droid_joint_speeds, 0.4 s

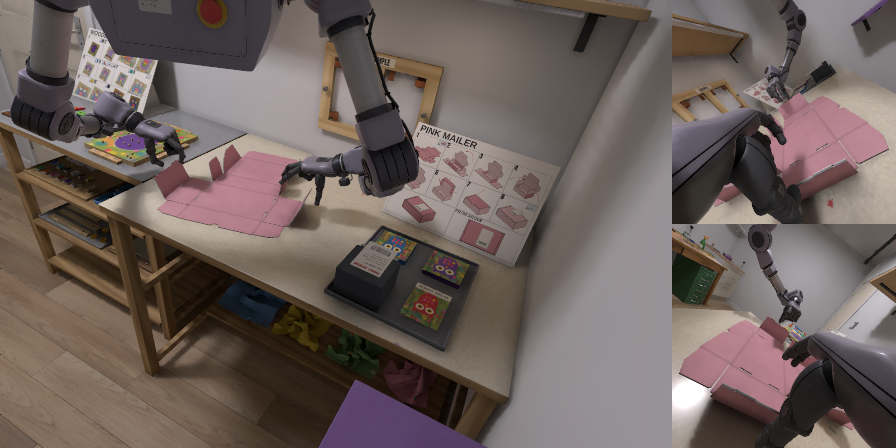R joints -31 26 91 -85 61 71, 227 -197 86, 11 36 -93, 29 88 38, 96, tips 15 -13 123, 26 105 124, 5 106 125, -11 40 66, -27 38 60. L joints -5 22 73 -100 90 66, 309 198 86, -4 -37 -93, 10 92 -37, 37, tips 15 -11 114, 24 -82 116, 5 -44 74, -11 -40 66, -27 -38 59. Torso joints 692. Base. Camera -785 -241 676, 82 -6 -56, 1 -99 12

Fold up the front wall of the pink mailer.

[0.00, -0.04, 0.17, -0.27, -0.04, 0.26, 0.03, 0.000, 0.020, 0.003, 0.000, -0.012, 0.002, 0.000, -0.009, 0.000, 0.000, 0.000, 0.000, 0.000, 0.000, 0.000, -0.18, 0.04, 0.18, 0.05, -0.16, 0.09, 0.64, 0.000, -0.008, -0.009, -0.001, 0.007, -0.007, 0.000, 0.000, 0.000, 0.000, 0.000, 0.000, 0.000, 0.000, 0.000, 0.000, 0.000, 0.000, 0.000]
